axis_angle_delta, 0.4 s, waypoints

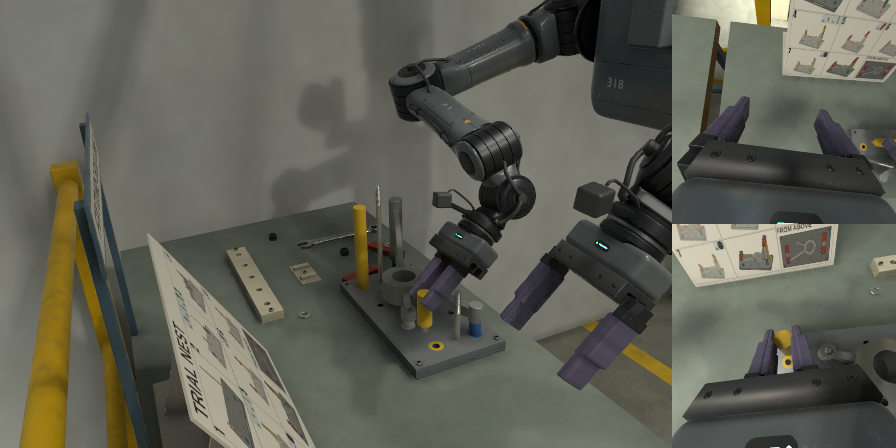R 525 10 116, 75 5 -66, 7 -100 0, 23. L 570 317 242, 66 -9 -75, -13 -99 0, 92. Camera 919 677 587, -32 -86 -40, -92 38 -6

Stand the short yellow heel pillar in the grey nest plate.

right position: -2.5 0.5 -1.4; rotation: 0.03 -0.01 -1.00 3.4; gripper: 0.0
left position: 0.0 0.0 0.0; rotation: -0.52 -0.85 -0.10 0.1
